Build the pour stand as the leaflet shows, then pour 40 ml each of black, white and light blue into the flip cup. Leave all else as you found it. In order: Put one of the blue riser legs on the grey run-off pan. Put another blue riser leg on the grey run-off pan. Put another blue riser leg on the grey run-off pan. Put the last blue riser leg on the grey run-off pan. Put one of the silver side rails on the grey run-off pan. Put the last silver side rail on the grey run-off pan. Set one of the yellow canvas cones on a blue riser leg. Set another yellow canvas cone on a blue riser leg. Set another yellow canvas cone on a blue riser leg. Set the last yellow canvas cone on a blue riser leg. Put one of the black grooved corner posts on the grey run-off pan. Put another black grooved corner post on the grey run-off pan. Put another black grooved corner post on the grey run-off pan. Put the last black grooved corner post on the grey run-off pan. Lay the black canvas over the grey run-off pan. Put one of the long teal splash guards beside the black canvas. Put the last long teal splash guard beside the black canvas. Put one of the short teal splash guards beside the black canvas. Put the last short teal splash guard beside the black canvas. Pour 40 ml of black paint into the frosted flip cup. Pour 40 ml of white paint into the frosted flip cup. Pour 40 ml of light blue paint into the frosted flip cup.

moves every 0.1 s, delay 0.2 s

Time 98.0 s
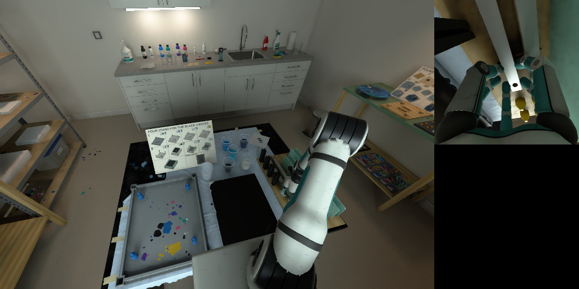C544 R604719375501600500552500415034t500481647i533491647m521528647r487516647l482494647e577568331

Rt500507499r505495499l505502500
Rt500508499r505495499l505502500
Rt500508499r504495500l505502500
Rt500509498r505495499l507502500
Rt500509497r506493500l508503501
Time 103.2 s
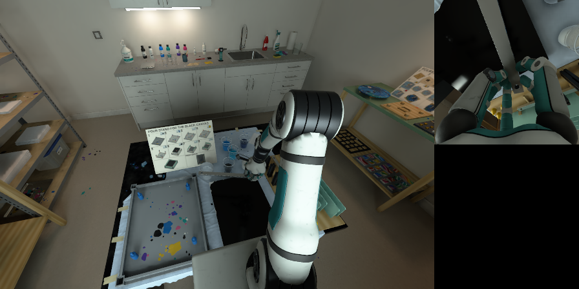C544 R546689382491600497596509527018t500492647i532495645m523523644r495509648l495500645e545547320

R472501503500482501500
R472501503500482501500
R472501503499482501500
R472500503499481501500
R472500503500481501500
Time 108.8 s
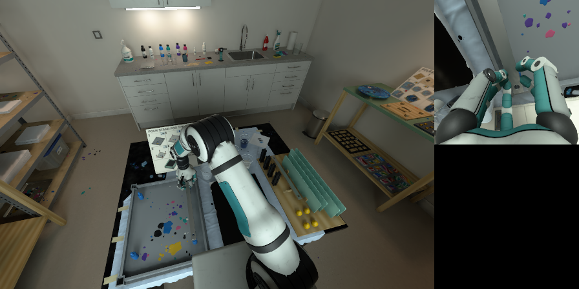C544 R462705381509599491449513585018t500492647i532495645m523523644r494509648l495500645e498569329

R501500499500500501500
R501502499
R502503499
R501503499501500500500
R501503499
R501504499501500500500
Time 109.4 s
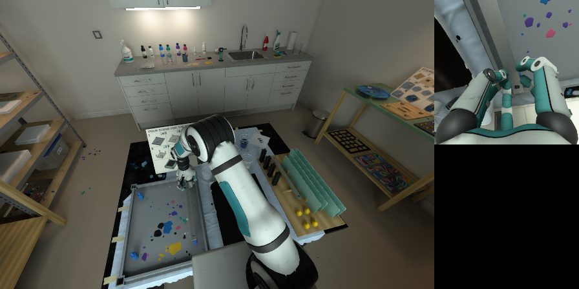C544 R462706381509599491449512585018t500492647i532495645m523523644r494509648l495500645e498570329

R501504499501500501500
R501504499501500501500
R501504499501500500500
R501505499
R501505499
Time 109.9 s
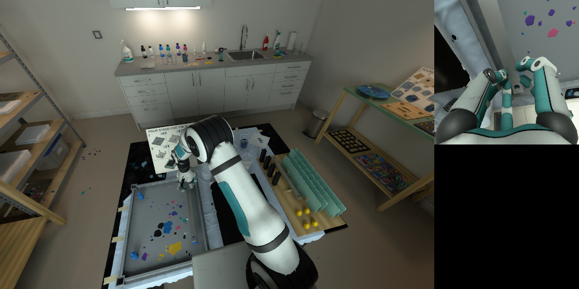C544 R462709381508600494449509586018t500492647i532495645m523523644r494509648l495500645e497570330

R501504499
R502504499
R501504499
R501504499
R501504500
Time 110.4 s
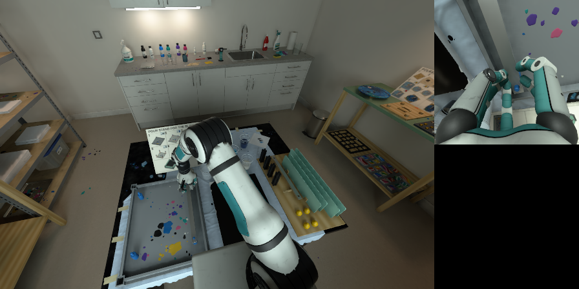C544 R462712381508599494449509586018t500492647i532495645m523523644r494509648l495500645e496572330

R501504499
R501499500
hold
hold
R501499499
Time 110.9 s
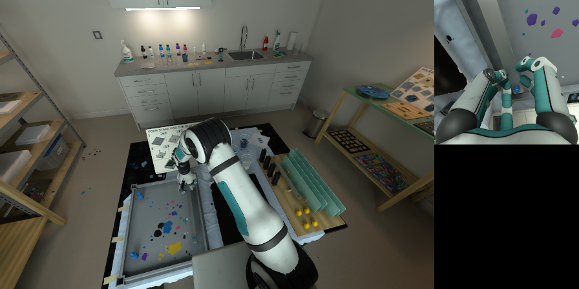C544 R462713381508600494449509586018t500492647i532495645m523522644r494509648l495500645e496573331

hold
hold
Ri465507480m478476483r521469468
Rt500521484i469506484m478480486r518474475l525506477
Rt500500495i483502493m486491495r504493489l502499494
Rt500482500i499497500m495504501r489514498l475490502
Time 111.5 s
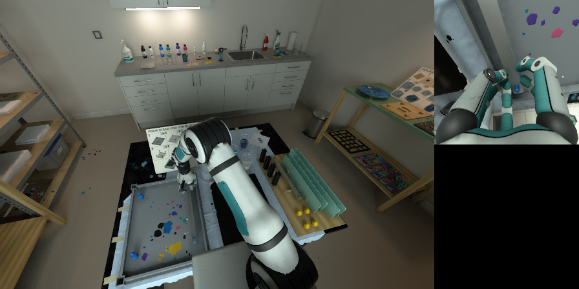C544 R462713381508600494449509586018t500492647i532496645m524522644r494509648l495500645e496573331

Rt500476501i504495501m501506502r484522500l471490502
Rt500478500i504494501m501508502
R502500499t500479499i504494501m500508502r491514501
Rt500492500i502495501m498505501r497505500
Rt500498501i501498500m499502500l497499500
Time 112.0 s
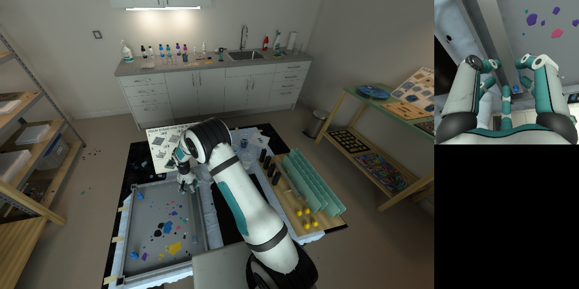C544 R462713381508599494449509585054t500467646i535491646m524528646r479528647l468490646e496573331

R501491499
R501478499
R508468502
R519465506501500501500
R532473513
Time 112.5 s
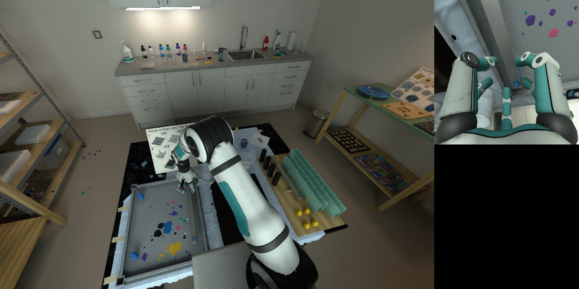C544 R462707381508599494449509585061t500462647i537488646m523531646r478531647l464488647e497570329

R544484517
R551493520500500500500
R553495520
R553494520501500501500
R552494520
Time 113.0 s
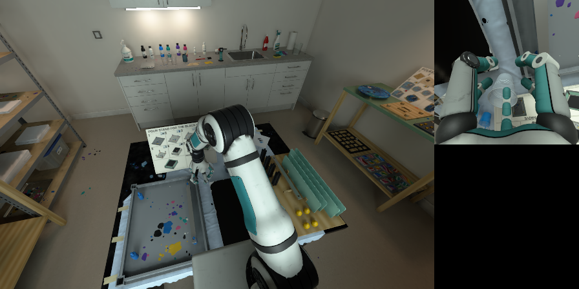C544 R482698389507600495449508586061t500462647i537488646m522531646r478531647l464488647e509562329

R552494520
R552495520501500500500
R553495521501500501500
R553494521
R553494520501500500500
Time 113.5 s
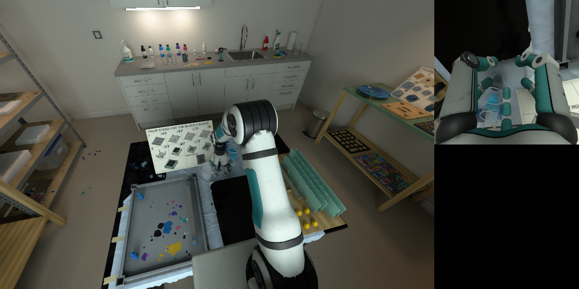C544 R509695400505600496449506586061t500462647i537488646m522531646r478531647l464488647e523560333

R552495520501500500500
R552495520501500501500
R552495520
R552495520
R552495520501500500500
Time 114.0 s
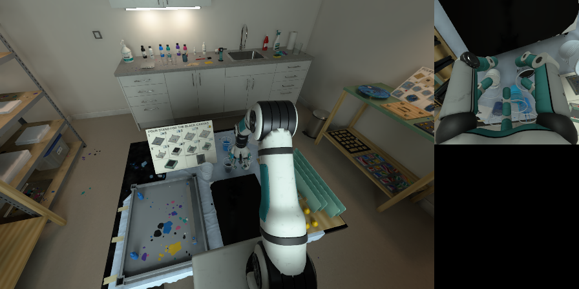C544 R537693412503600497448504586061t500462647i537488646m522531646r478531647l464488647e536562337

R552495520
R552494520501500501500
R552494520
R552494520
R551495520501500500500
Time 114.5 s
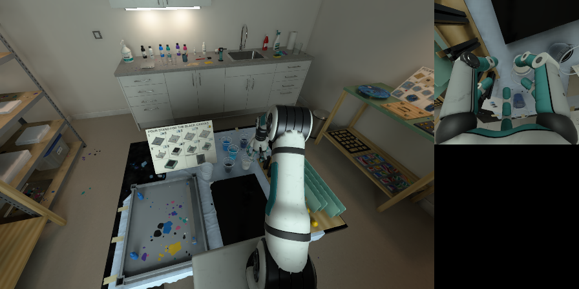C544 R564690423501600498448502586061t500462647i537488646m522531646r478531647l464488647e549568341

R551495520
R552496520502500500500
R551498520
R545511517501500501500
R535528513
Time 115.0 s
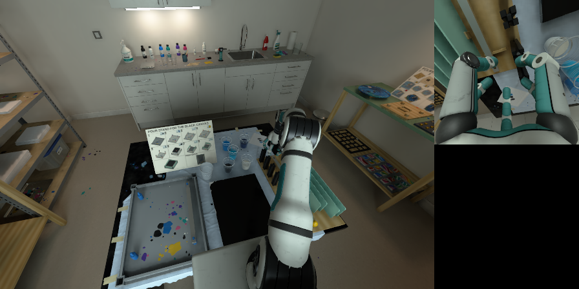C544 R591688434501600500448501586061t500462647i537488646m522531646r478531647l464488647e562580346

R521541508
R509546503
R501539500
R499525499
R498512499
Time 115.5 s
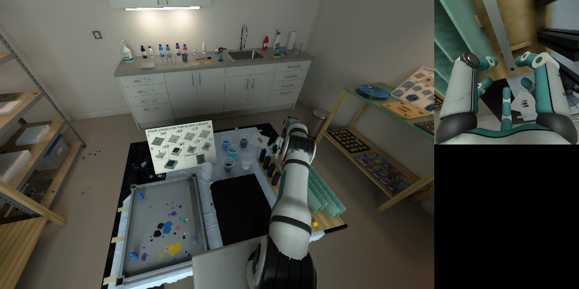C544 R605706439499600499448500585061t500462647i537488646m522531646r478531647l464488647e571604351

R498506499
R499502499
R500500499
hold
hold
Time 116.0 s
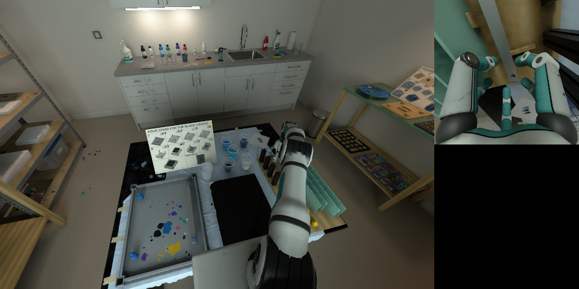C544 R604712440500600500448500586061t500462647i537488646m522531646r478531647l464488647e571609352

R499499499
hold
R498499499
R497499499
hold
R499498498
hold
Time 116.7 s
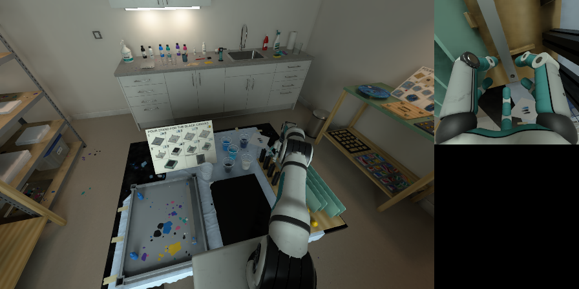C544 R604712440500600500448500586061t500462647i537488646m522531646r478531647l464488647e571609352

hold
R500508499500499500500
R500516499
R499518498
R499512499501500499500
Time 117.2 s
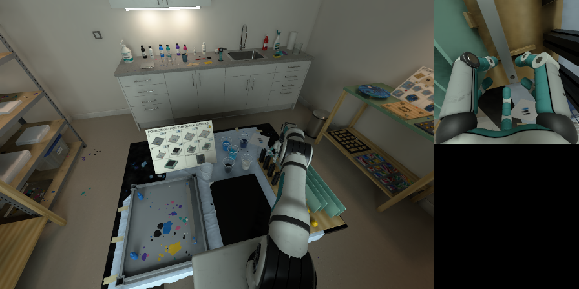C544 R604715440500600500447500585061t500462647i537488646m522531646r478531647l464488647e571610352

hold
R500501499
R500499499
Rt500502500i499501500m499499500r501498500l502500500
Rt500505500i496502500m497496500r503496500l505501500
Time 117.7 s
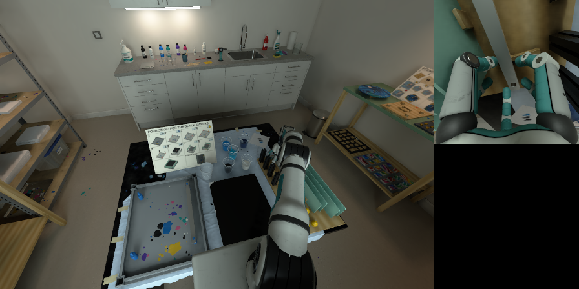C544 R604719440500600500447500585061t500462647i537488646m522531646r478531647l464488647e571614352

Rt500505500r503496500
Rt500505500i496501500m497496500r503496500l505502500
Rt500505500i496501500m497496500r503496500l505502500
Rt500505500i496501500m497496500r503496500l505502500
Rt500505500i496501500m501500500r503496500l505502500
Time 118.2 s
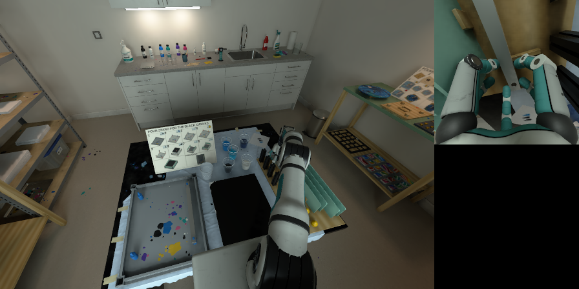C544 R604719440500600500447500585050t500468647i532490646m519527647r481526647l470490647e571614352

Rt500506500i501500500m501500500r504496500l505502500
Rt500506500i501500500r504495500l505502500
Rt500507500r504495500l505502500
Rt500507499r504495499l505502500
Rt500508499r504495499l505502500
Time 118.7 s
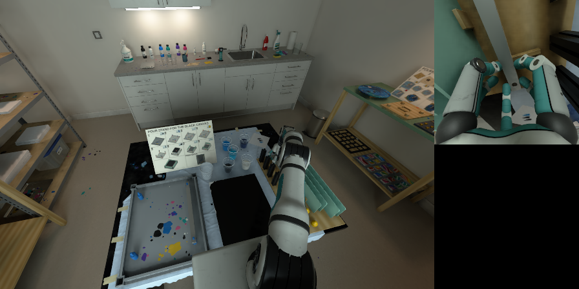C544 R604719440500600500447500585041t500474648i532490647m521527647r484521647l477493647e571614352

Rt500508499r504495500l505501500
Rt500507499r504496500l506501500
Rt500508499r504495500l506502500
Rt500508498m498499499r505495499l506502499
Rt500508498r505494499l506502499
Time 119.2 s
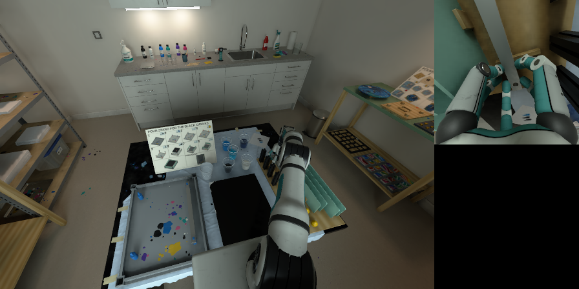C544 R604719440500600500447500585032t500481648i533491647m522528648r489515648l484495647e571614352

Rt500508498r505494499l506502499
Rt500508499m497499499r505495499l505502500
Rt500508498m497499499r505493500l506502501
Rt500509498r506492500l507502501
Rt500513492i484502494m489488494r511486489l515505490
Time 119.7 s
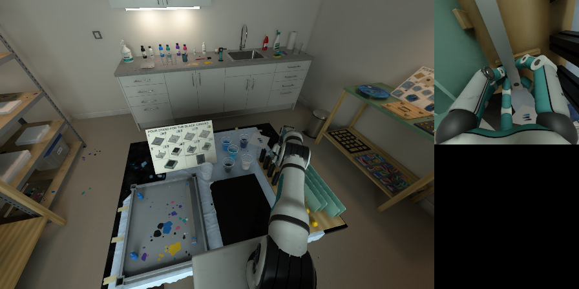C544 R604719440500600500447500585026t500487649i534492647m523529647r492510649l491497648e571614353

Rt500522484i471506486m481476486r518476475l526509476
Rt500529477i462509477m475468477r523469462l534512464
Rt500528479i463508478m476470478r522469465l532510468
Ri464507480m475473480r522469467l530509472
Rt500526481
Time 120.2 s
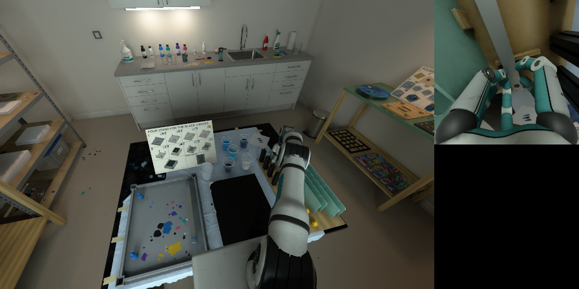C544 R604719440500600500447500585019t500491646i532495645m523524645r494509648l496500645e571614352

Rl529508472
hold
R499497499
R499488499
R499478499
R500468499499500500500
R500463498498500500500
R500457499497500500500
